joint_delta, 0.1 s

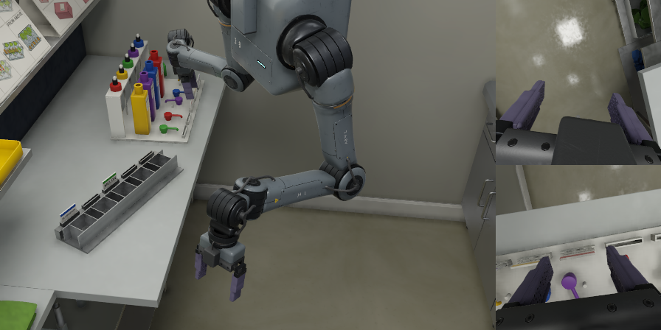R joints -15 8 66 91 50 -105 -85, 17 -632 91, -15 9 -99, 51 86 0, 77. L joints -18 3 9 124 20 -98 -2, 343 352 165, 16 7 -99, 42 -91 0, 94. Torso joints 581. Base. Camera 693 1194 1183, -36 -72 -60, -90 44 1

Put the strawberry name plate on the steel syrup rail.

R515498504481498525496500 L501500500500500500500500 B500500500
